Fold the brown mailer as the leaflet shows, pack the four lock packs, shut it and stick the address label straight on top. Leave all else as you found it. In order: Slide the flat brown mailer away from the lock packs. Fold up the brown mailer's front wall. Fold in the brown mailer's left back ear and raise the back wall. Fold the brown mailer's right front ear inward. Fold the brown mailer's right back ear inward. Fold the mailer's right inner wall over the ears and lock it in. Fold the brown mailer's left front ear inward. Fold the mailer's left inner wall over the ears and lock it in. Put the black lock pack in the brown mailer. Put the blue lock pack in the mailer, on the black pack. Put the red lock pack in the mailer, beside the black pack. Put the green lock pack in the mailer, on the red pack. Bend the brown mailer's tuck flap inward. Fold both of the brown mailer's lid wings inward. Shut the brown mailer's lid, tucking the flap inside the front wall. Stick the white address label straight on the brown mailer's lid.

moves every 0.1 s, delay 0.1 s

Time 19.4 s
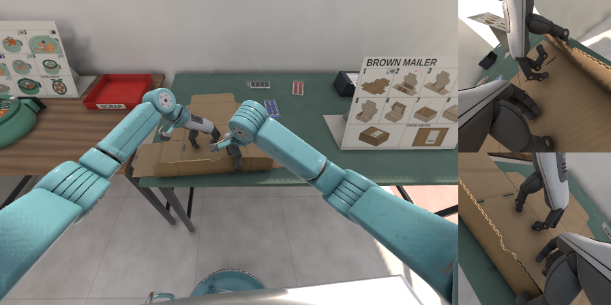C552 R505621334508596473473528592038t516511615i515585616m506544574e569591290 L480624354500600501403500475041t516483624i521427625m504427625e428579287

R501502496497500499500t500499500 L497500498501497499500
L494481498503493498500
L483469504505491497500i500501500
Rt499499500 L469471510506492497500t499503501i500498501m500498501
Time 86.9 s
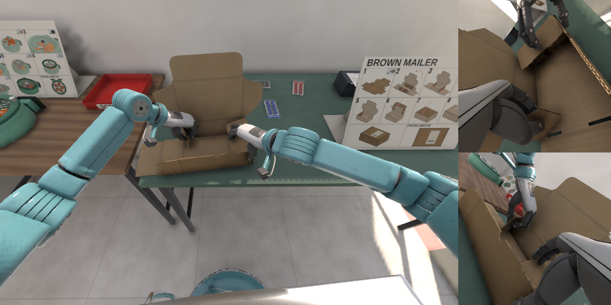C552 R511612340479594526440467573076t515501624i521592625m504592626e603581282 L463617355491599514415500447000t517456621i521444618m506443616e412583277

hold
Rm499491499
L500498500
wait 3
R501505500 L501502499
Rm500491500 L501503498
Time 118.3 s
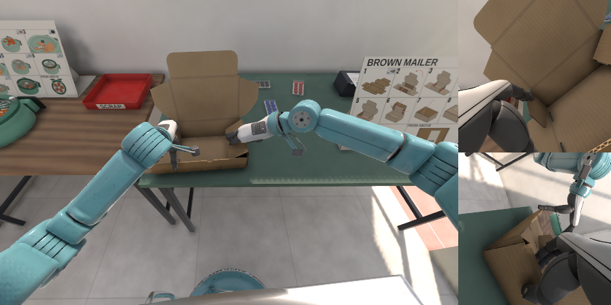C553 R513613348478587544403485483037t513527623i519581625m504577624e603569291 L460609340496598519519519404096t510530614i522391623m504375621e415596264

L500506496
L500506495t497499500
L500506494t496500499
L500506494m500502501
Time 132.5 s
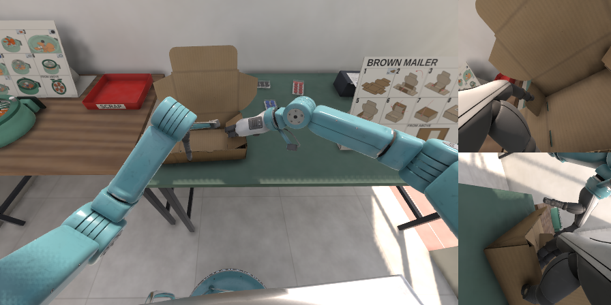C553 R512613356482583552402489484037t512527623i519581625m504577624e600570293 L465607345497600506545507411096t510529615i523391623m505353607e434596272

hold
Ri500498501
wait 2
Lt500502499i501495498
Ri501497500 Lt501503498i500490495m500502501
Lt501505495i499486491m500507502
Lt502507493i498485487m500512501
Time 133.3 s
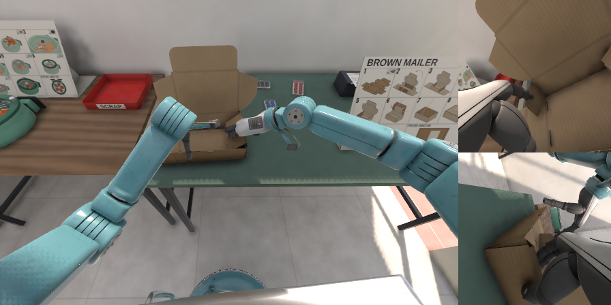C553 R512613356482583552402489484037t512527623i519581626m504577624e600570293 L465607345497600506545507411096t511529615i523387621m505353607e433596273

Lt502504494i498487489m499510499
Lt501503496i499491491
Ri500498499 Lt503501497i500496495m500505499
Lt502501499
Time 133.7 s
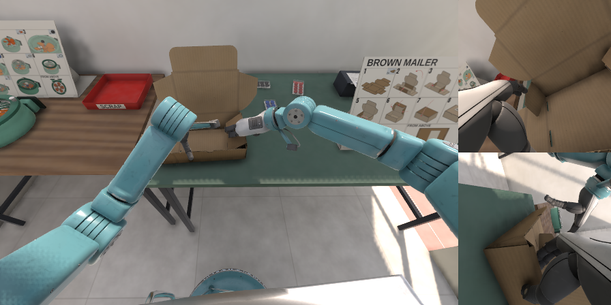C553 R512613356482583552402488484037t512527623i520580626m504577624e600570293 L465607345497600506545507411096t513536607i521370608m504366608e434596273

hold
Li504499501m500503504
Li504500501
Ri500498500 Li503499500m500503504
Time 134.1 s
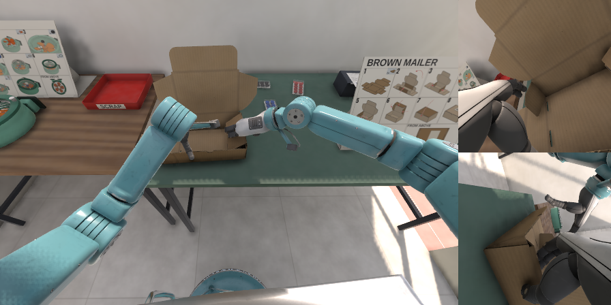C553 R512613356482583552402489484037t512527623i519581625m504577624e600570293 L465607345497600506545507411096t515536607i524369607m504371611e434596272

Rt500501500 Li501497499m500503504
Li500498499m500503504
Li500497498m500502503
Li501497497m500499501
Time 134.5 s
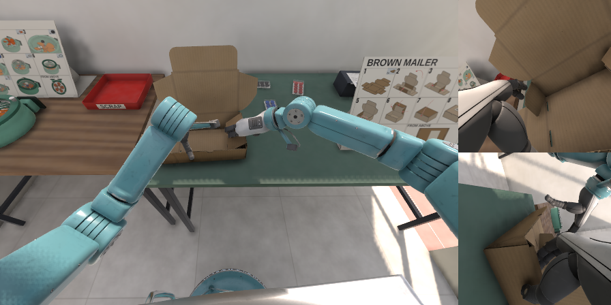C553 R512613356482583552402489484037t512527623i519581625m504577624e600570293 L465607345497600506545507411096t515536607i525367607m504374615e434596272

Li501497498m500498500
Lm500497500
Li500499500m500497500
Li500498499m500497500
Li500497498m500497500
Ri500498501 Li500498498m500497499
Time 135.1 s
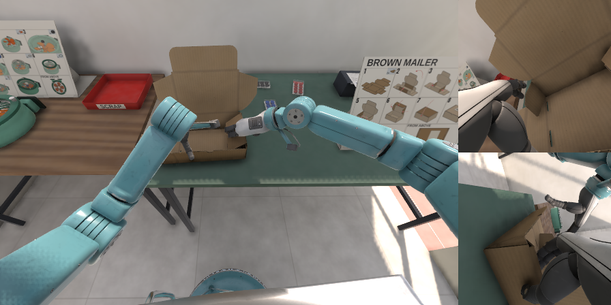C553 R512613356482583552402489484037t512527623i519581625m504577624e600570293 L465607345497600506545507411096t515536607i526361603m504369615e434596272

Li499506506m500496499
Li498507507m500496499
Li498508507m500497499
Li499508506m500496498
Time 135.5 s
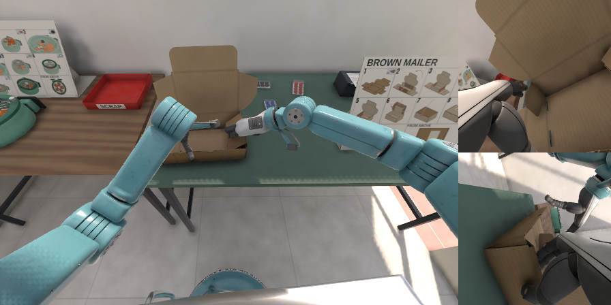C553 R512613356482583552402489484037t512527623i519581626m504577624e600570293 L465607345497600506545507411096t515536607i524368609m504364614e434596273

Ri500498499 Lm500496498
hold
Lm500497499
Lm500497498
Lm500497498
Ri501498500 Lm500497498
hold
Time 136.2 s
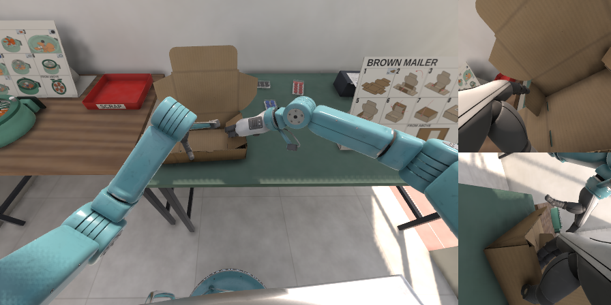C553 R512613356482583552402489484037t512527623i519581625m504577624e600570293 L465607345497600506545507411096t515536607i524374614m504357610e434596272

Lm500498499
Lm500498499
Lm500498499
Lm500509507
Lm500509507
Ri500498500 Lm500509507
Lm500507505
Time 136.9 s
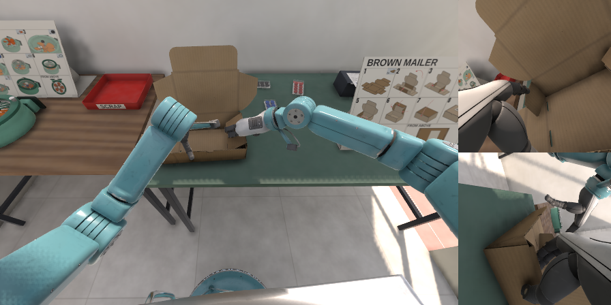C553 R512613356482583552402489484037t512527623i520581625m504577624e600570293 L465607345497600506545507411096t515536607i524374614m504362615e434596272

Rt500502499 Lm500506503
hold
Lm500503501
Lm500503501
Rt500501500
hold
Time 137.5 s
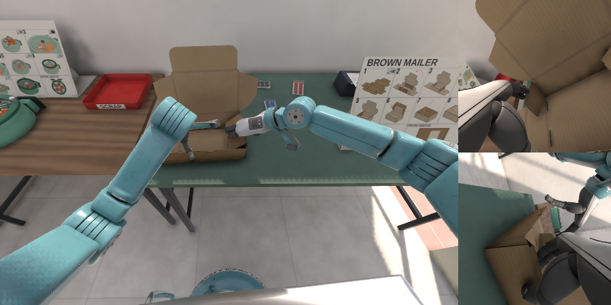C553 R512613356482583552402489484037t512527623i519581625m504577624e600570293 L465607345497600506545507411096t515536607i524374614m504371620e434596272

hold
L498499504499499500500
L497499508497498499500
Ri500498501 L496499510497498498500
L496498510497498498500
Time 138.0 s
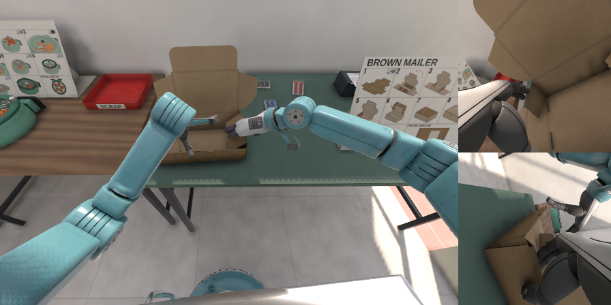C553 R512613356482583552402489484037t512527623i519581625m504577624e600570293 L464607347498600504547504412096t515536607i524374614m504371620e434595274

L496498510498497499500
Ri500498500 L497498509498497499500
L498502506
Ri500498499 L499504503
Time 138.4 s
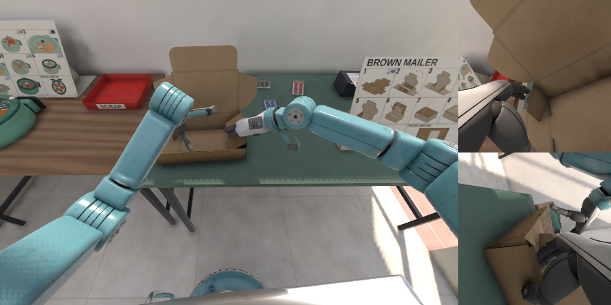C553 R512613356482583552402488484037t512527623i519581626m504577624e600570293 L463606350500600500550500414096t515536607i524374614m504371620e436592277

L500506500
L500506500
Rt501502500 L500506500
L500505500
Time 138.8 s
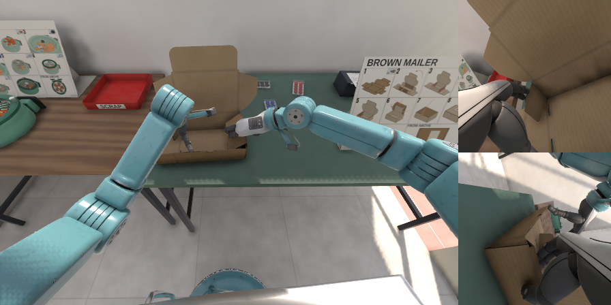C553 R512613356482583552402489484037t512527623i519581625m504577624e600570293 L463609351500600500550500413096t515536607i524374614m504371620e436592276

L500505498
L500504497
L500504497
L500504496499500500500i499502502
